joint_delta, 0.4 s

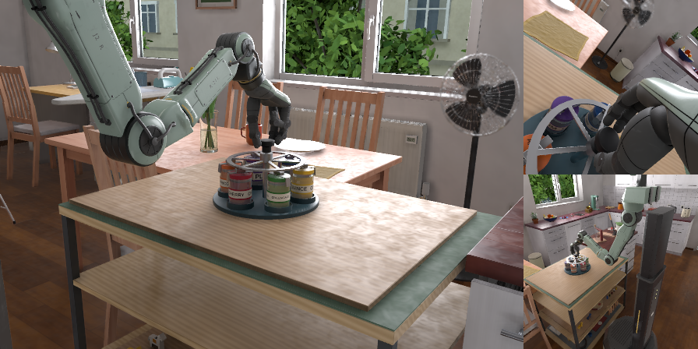R joints -6 19 105 -5 -87 6, 671 61 180, 0 -1 -100, 100 -4 0, 43, tips 19 25 149, 30 87 150, 8 87 149, -14 49 73. Torso joints 772. Base. Camera -305 -811 457, 71 65 -27, 67 -74 1

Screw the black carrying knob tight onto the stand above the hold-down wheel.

R584538439758470139501t500500500i500501500m501500501r501499506 B500500500
